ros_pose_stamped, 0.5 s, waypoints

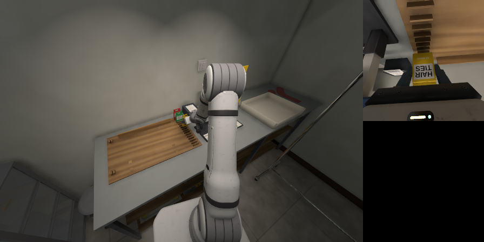R 657 -76 119, 69 17 -71, -23 97 1, 57. Base. Head -14 41. Camera 5 130 715, 73 -18 -66, -24 -97 0
pose: {position: {x: 0.6568, y: -0.0757, z: 0.1189}, orientation: {x: -0.107, y: 0.917, z: 0.048, w: 0.381}}
gripper: {position: 0.0567}
base: {forward: 0.0000, left: 0.0000, turn_left: 0.000}
head: {pan: -0.247, tilt: 0.721}

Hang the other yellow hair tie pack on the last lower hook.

pose: {position: {x: 0.5364, y: -0.1650, z: 0.1388}, orientation: {x: -0.113, y: 0.917, z: 0.051, w: 0.378}}
gripper: {position: 0.0538}
base: {forward: 0.0002, left: 0.0000, turn_left: 0.000}
head: {pan: -0.248, tilt: 0.721}
